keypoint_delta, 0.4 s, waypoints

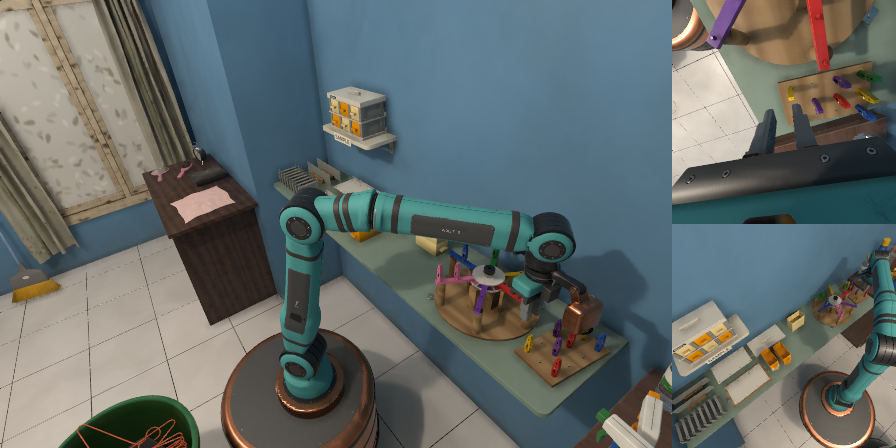R 390 717 629, -1 100 0, 91 0 41, 22. Base. Camera 1718, -6 55 84, 99 11 0

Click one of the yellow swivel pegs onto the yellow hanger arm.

R513603496501499499501499499 B500500500
